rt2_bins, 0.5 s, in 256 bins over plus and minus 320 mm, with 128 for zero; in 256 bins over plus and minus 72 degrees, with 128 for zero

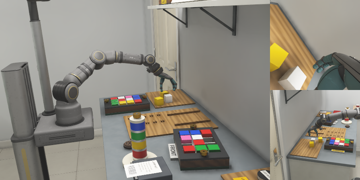R 644 199 1002, 0 -17 -98, 100 -1 0, 63, tips 13 1 104, 18 76 105, 3 77 105. Base. Camera 211 -1386 1493, 14 95 -28, 98 -16 -7

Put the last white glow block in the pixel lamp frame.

0 128 131 125 128 128 130 56 128 128 128 128 128 128 128 128 128 128 128 128
